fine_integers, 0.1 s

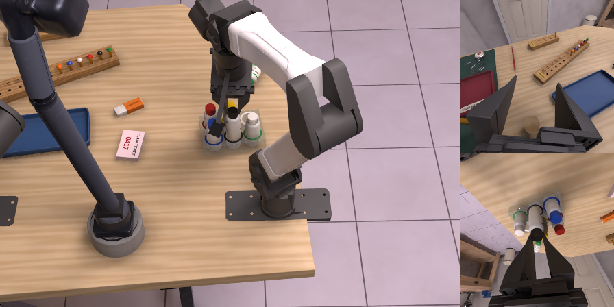R 210 -218 107, 33 -3 -94, 8 100 0, 19. L 266 337 119, 87 -25 -42, -37 -90 -23, 75. Camera -780 -229 1201, 63 1 -78, -1 -100 -2
21004,-21849,10695,1101,28031,-241,1937,26572,33662,11936,25490,-6973,16832,7500

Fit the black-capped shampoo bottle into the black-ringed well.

21123,-21831,10314,1136,28009,-228,1441,26574,33655,11936,25488,-6977,16831,7500
